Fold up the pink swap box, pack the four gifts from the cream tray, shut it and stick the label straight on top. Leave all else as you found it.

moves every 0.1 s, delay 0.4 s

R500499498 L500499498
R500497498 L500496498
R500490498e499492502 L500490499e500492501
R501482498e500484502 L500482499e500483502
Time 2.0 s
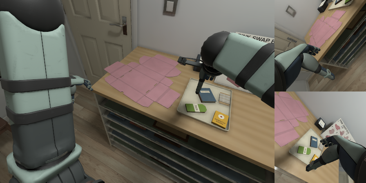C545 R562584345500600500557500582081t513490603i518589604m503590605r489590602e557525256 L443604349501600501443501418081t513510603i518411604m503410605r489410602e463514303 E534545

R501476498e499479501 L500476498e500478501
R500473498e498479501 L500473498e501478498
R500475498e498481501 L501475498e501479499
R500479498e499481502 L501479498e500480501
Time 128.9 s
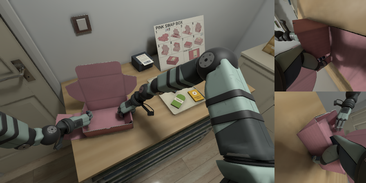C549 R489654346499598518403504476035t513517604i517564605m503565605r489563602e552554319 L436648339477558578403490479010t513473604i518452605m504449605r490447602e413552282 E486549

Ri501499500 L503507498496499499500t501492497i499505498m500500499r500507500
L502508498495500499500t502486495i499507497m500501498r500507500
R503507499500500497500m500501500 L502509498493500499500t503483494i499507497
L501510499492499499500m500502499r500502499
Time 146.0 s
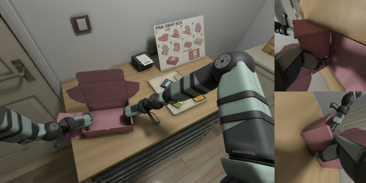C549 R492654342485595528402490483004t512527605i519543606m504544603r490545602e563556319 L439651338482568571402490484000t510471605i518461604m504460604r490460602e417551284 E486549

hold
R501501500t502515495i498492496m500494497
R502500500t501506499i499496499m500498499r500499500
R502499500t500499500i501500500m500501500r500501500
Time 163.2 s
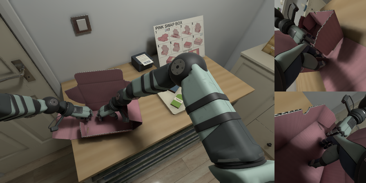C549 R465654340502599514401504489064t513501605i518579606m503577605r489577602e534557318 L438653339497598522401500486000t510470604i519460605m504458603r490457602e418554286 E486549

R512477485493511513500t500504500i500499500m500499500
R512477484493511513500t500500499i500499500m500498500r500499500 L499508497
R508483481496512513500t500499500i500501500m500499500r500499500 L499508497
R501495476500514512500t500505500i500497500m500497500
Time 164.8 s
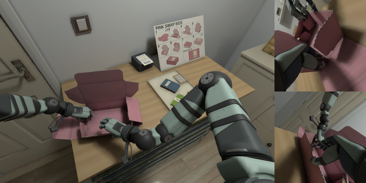C549 R468639315454585527427447544045t513511605i518569606m503568605r489569602e561576321 L438654338497598521401500486000t509470604i517461604m504458604r489458602e418554286 E486549

Rt498502500 L499507495514499504500
L499506494516499505500
L499507495516500505500
Rt497503500 L499508495516500506500
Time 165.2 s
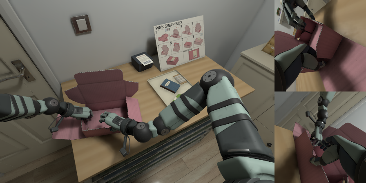C549 R467639322454585527427447544046t514509605i518569606m503568605r489569602e561573321 L438654338497597524401500486000t509470604i517460605m504458604r489458602e418553286 E486549

L499509496516501508500
L499510497515501509500
R503500494500499500500 L499509497511501507500
R510499483500497500500t498503499
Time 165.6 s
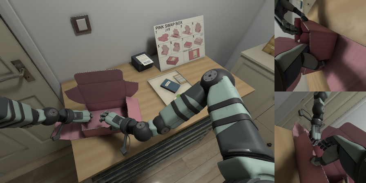C549 R467639323454585527427447544046t514509605i518569606m503568605r489569602e561573321 L438654338490588546401497484000t509470604i517460605m504458604r489457602e419550285 E486549

R521498478500496500500t499501500 Lt504486495i500507497r500502499
R532496482501496501500t501499500 L499509498
R540495490501496503500 L499509498502500501500
R546495497501495503500
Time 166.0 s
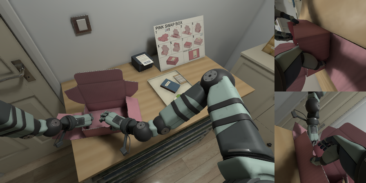C549 R467639322454585527427447543045t512511605i518569606m503568605r489569602e562573322 L438654338482575564402491484000t510470604i517460605m504458604r489458602e419551285 E486549

R549495501502493504500
R549494501503491506500e560488465
R548495503503488508500e553491460
R547498508502486509500
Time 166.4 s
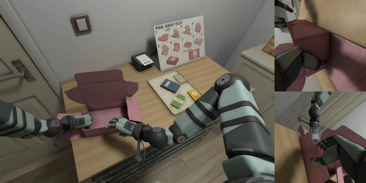C549 R481637315451584525426445539044t512511605i518569606m503568605r489569602e575576318 L438654338482575563402490484000t510471604i517461604m504459604r489459601e419551286 E486549

R542502515502486510500
R533505522502485510500
R523509530501485509500
R512511536500485509500
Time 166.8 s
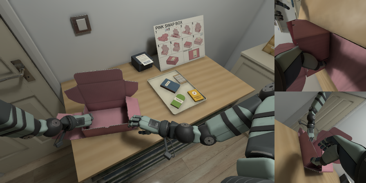C549 R502634316441578521427437526044t512511605i518569606m503568605r489569602e600571304 L438654338482575563402490483000t510471604i517461604m504459604r489459601e419551286 E486549

R505513539501486509500
R499513537501488508500
R494513534500491507500
R488513532500494506500
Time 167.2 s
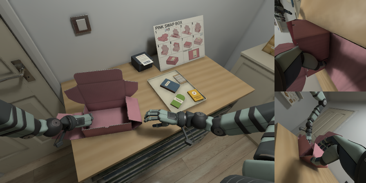C549 R517636325427567508433426509044t512511605i518569606m503568605r489569602e605573299 L437654338482575563402490483000t510471604i517461604m504459604r489459601e419551286 E486549

R489510524500497504500
R494505511
hold
R499499500500501500500
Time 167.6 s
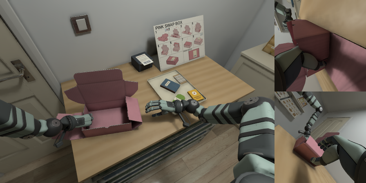C549 R517641340418558494443418496044t512511605i518569606m503568605r489569602e593591307 L438654338482575563402490483000t510471604i517461604m504459604r489459601e419551285 E486549

hold
hold
hold
hold
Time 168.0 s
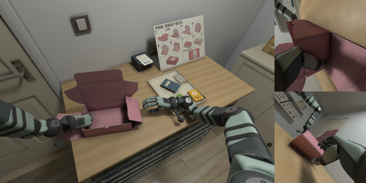C549 R514644347417554491446416495044t512511605i518569606m503568605r489569602e586602307 L438654338482575563402490483000t510471604i517461604m504459604r489459601e419551285 E486549

R498499500
R497499500
hold
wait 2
R486499497
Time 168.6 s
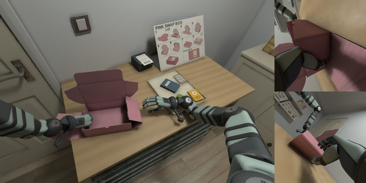C549 R514644347417554491446416495044t512511605i518569606m503568605r489569602e586602307 L438654338482575563402490483000t510471604i517461604m504459604r489459601e419551285 E486549

R473497495
R470493494500500499500
R473491493500500497500
R475490492501500493500
R475491492501500489500
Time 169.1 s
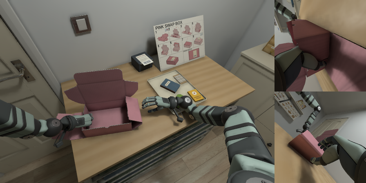C549 R512644347416554491446416495044t512511605i518569606m503568605r489569602e585602308 L438654338481575563402490483000t510471604i517461604m504459603r489459601e419551285 E486549

R475492493501500485500
R476494495502499482500e489458509
R479496496502499481500t501500500e486461508
R483498497502500481500
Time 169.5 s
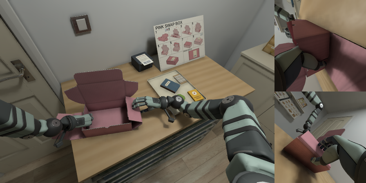C549 R500641344419558492442419495045t512511605i518569606m503568605r489569602e582591313 L438654338482575563402490483000t510471604i517461604m504459603r489459601e419551285 E486549

R487500498502500482500
R490502498502500482500t502504500
R492505498501500482500
R493509498501500483500t502506500
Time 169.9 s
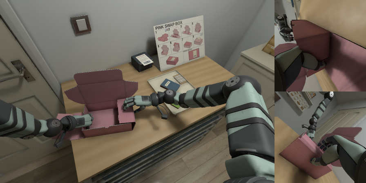C549 R491639342436577493424436493047t512509604i518569606m503568605r489569602e578573317 L438654338482575563402490483000t510471604i517461604m504459603r489460601e419551285 E486549

R494514498502500486500t501506500i500498499m500498499r500497500
R495517498504500489500t500507500i500496499m500497499r500494500
R495517498507500489500
R495513498509500488500t500508499i500495500m500497500r500495500
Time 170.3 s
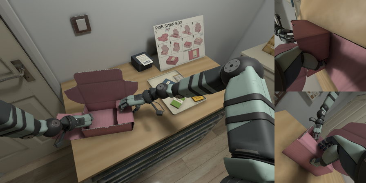C549 R489640341460592496409460492049t512507604i518569606m503568605r489569602e569559318 L438654338482575563402490483000t510471604i517461604m504459603r489460601e419551285 E486549

R497510498506500492500i500497500r500499500
R499510499502500496500t499507500
Rt499506500i500499501m500498501
Rt500505500r500499500
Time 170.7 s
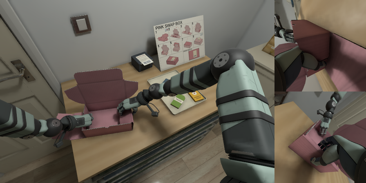C549 R488646341478597503403478490044t513510604i518566605m503567604r489564602e560554319 L438654338481575563402490483000t510471604i517461604m504459603r489460601e419551285 E486549

Rt500504500
Rt500507500i500497500m500497500 Lt505481493i499508496m500501499r501501500
R500510499501500498500t500509500i500496500m500496500 L498506498t507469485i498515492m500505497r501503499
R500511498503500498500 L498504498t508462477i498520488m500507496r501504498
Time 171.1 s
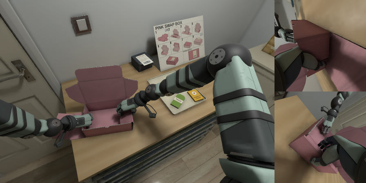C549 R487647342483598510402485488045t513509604i518566605m503567604r489563602e557551319 L438654339481575563402490483000t510471604i517461604m504459603r489460601e419551286 E486549

R501512498503500497500r500499500 L499501498
R501512498503500497500r500498500 L499499498t508462477i497522486m501508496r501504498
R502513497503500498500
R503513497503501498500 Li497523486
R504513497502501498500
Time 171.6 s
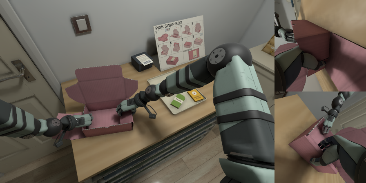C549 R487647341483598512402485488045t513508605i518566605m503566605r489562602e557550318 L437654338481575563402490483000t510470604i517461605m503460603r490460602e419551286 E486549

R501505498503500500500t501507499i500495499m500496500r500498500
R502502497503500501500t501508499i500495499m500496500
R502502498503501501500t501509498i500494499m500495499
R502502498502500500500t501509498i500494499m500496499r500498499
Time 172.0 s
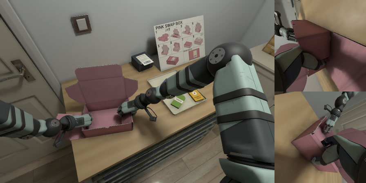C549 R489650340485597517402488487038t512514605i517564605m503564605r489561602e557550318 L438654337481575564402490484000t511470604i518461604m505460603r490460602e420550285 E486549

R502501498501500499500t501509498i500493499m500496499r500498499
R501500499t501508499i500494499m500496500
R501500499501500500500t501509499i500494499m500496500
R502500500501500500500t501510498i500494499m500496500
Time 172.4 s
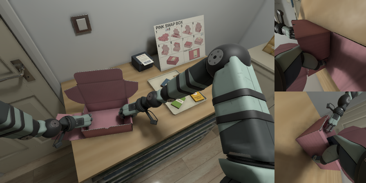C549 R490651340485596522402488487028t513519604i518560605m503560605r489559602e557551317 L438653337481574564402490484000t511470604i518461605m506460603r490460602e420550284 E486549

R502499500501500499500t501511497i500493498m501496499r500499500
Rt501511497i499493498m501495499
R500498498501500500500t501510497i499493498
R500497498502500501500t501510497i500493499m500496500r500499500
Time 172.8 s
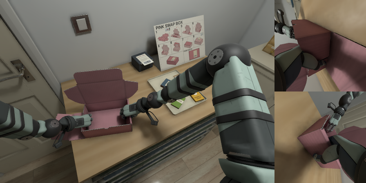C549 R491652340486596523401489487018t513525603i518554604m503555604r489557601e557551317 L438653337481574564402490484000t511470604i518461605m506460603r490460601e419550284 E486549

R500497499t501511496i500493498m500496499
Rt501512496i500492498m500495499r500499500
Rt501514495i499491497m500494498r500498500
Rt501516494i499490497m500494498
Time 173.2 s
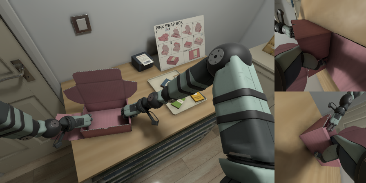C549 R491652340487596524401490487006t513531602i517549603m504551604r489557601e557550317 L438654337481574564402490484000t511470604i518461605m506460603r490460601e419550284 E486549

Rt502517493i500489496m500493497r500498500
Rt502519492i500488495m500492496r500498500
Rt502520491i500487494m500491496
R501499499t502521491i499486494r500498500
R502499499t503522490m501490496r500498500
hold
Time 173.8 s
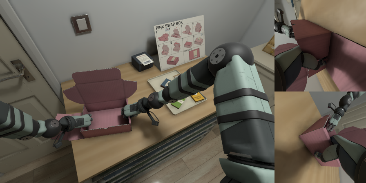C549 R491651340486596525401489487004t513532603i518548604m504549604r489554601e558550317 L438654337481574564402490484000t511470604i518461605m506460603r490461601e419550284 E486549

Rt503523489i498484493m501489495r500497499
Rt502525487i498483492m500488494
hold
Rt502527486i496482492m500487494
Rt505528485m500487493r501497499
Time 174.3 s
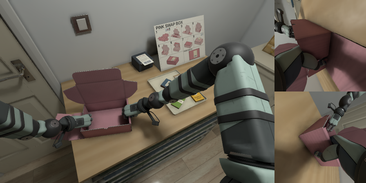C549 R492651340486596525401489487004t513532603i519548604m504549605r489552602e558550317 L438654337482574564402490484000t511470604i518461605m506460603r490460601e420550284 E486549

Lt507464479i497522487
R501500499t504524488i501485493m499489494r501498500 L501500499500500500500t505470485i498518490m498505497r500502499
R501501499t503518492i501488495m500490495r500499500 L501498499499500500500t504475490i498514493m498504498r500501499
Rt502515494i502491496m501491495 Lt504479492i498512494m499502499
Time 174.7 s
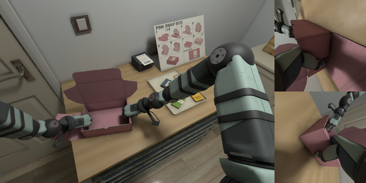C549 R492651340486596525401489487003t512532603i515547604m505548605r489551601e558550317 L438654337482574564402490484000t511470604i518461605m506460603r490460601e419550284 E486549

R500500499t502513496i502492497m501492496 Lt504481493i499511495m500501500
Rt502511496i500493497r500500501 L500499499500500500500t503483494i498510495m501500500r500501500
Rt501510497i499494498m500493497r500501500 Lt503484495i498510496
R500499499t501509497i500495498r500499500 Lt503485495i499509496r500501500
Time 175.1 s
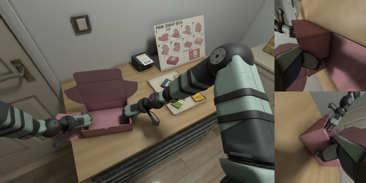C549 R492651340486596525401489487004t512531603i516547605m503548605r490550601e558550317 L438653337482575563402490484000t511470604i518461605m503460603r490460601e420550284 E486549

Rm500494497 Lt502485495i496509496
Rt501507498i500497499m500495498r500499500 L501500499t501486495
Rt500503499i499499500m500498499r500501500
R499499499t500499500i499500500m500501500 Lt502487496i500508497
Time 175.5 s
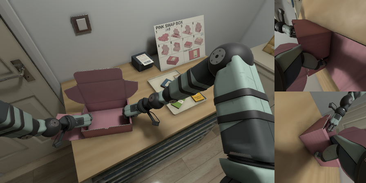C549 R492651340486596525401489487005t512530604i517547605m504548605r490551602e558550317 L438653337482575563402490484000t512471605i521461604m504459604r490460602e420549284 E486549

Ri500501500
Rm500501500r500502500
Rt500500499i500501500m500501500r500502500
Rt500499500i500502500m500502500r500503500
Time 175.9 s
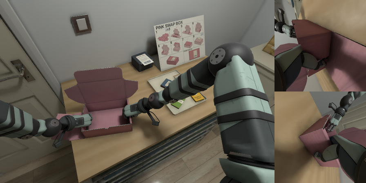C549 R492651340486596525401489487006t512529604i517547605m503548605r490550602e558550317 L438653337482575563402490484000t510471605i516461604m504459604r490459602e420549284 E486549

Rm500502499r500501500
Ri500501499
Rr500499500
Rt500500499
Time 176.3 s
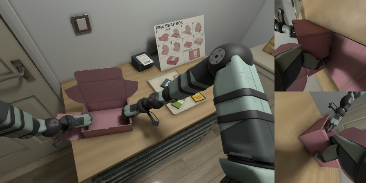C549 R491651340486596525401489487011t512527604i517549605m503550605r490553602e558550317 L438653337482575563402490484000t511472605i519461604m504459604r490460602e420549284 E486549

Rt500501499m501500500
R500500500503501499500m501499500
R500500503510501499500t501499500i500503500m500501500r500501500 L500500499
R499500505515501499500t501503500i501500500m499500500r500499500
R499501505516502499500t501512497i500495499m500497499r500496500
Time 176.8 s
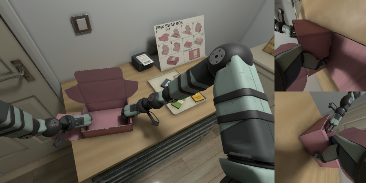C549 R491651340486596525401489487014t512525604i517552605m503552605r490553602e558550317 L438653337482575563402490484000t511472605i519461604m504459604r490460602e420549284 E486549

R499501504513502499500t502522492i499488496m500494497
R499500502507501499500t502525489i499487495m500492497r500496499 Lt504486496
Rt501515494i500493498m500496499r500495498
Rt501511497i500495499
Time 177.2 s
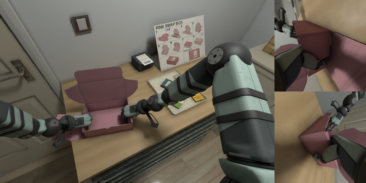C549 R491651342488592538401492487016t513525604i518553605m503553605r490553602e556550317 L438653337482575563402490484000t511472605i519461604m504459604r490460602e420549284 E486549

Rt500507498i500498500m500498500r500498499
Rt501515494i500493498m500496499r501495498
R501499499t504527486i499486494m500492497r501494498
Rt505531482i499484492m501491496r501493497
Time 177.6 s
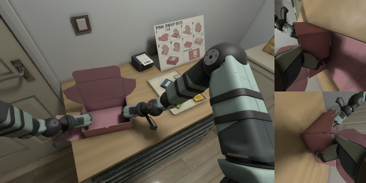C549 R491652344490587549401495488005t513531603i518548604m503550604r489551602e554550317 L438653337482575563402490484000t512472605i519461604m504460604r490460602e420549284 E486549

Rt505533481i499482491m501489495
Rr501493497
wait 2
R500503500e503506502
R500507500t503527486i499486494m500491496r500494498
R501510499t502521490i499490496m500493497r500496498
R501513499t502517493i498493497m500495498r500496499
R501516499t503515495i497494498m500496499r500499500
